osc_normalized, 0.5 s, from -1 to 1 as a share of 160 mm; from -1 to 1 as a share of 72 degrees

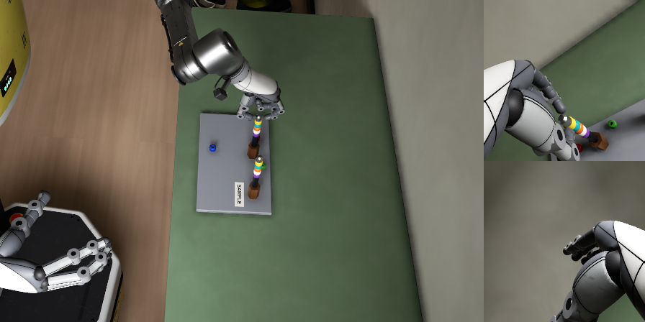R 362 -419 557, 54 84 7, 84 -54 -4, 104, tips 9 -10 133, 25 112 135, 7 113 135, -11 113 131. L 615 159 152, 0 -1 -100, -98 -18 0, 12, tips 16 -31 122, 18 -71 124, 7 -47 80, -11 -44 71. Base. Camera 585 -930 1444, 0 60 -80, 99 11 9

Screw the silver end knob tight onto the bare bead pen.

[-0.001, 0.002, 0.001, 0.000, 0.000, 0.000, -1.00, 0.000, 0.000, 0.000, 0.000, 0.000, 0.000, 0.000, 0.000, 0.000, 0.000, 0.000, 0.000, -0.001, 0.003, 0.000, 0.000, 0.000, 0.000, 0.91, 0.010, -0.032, 0.000, 0.008, 0.039, 0.000, 0.000, 0.000, 0.000, 0.000, 0.000, 0.000, 0.000, 0.000, 0.000]
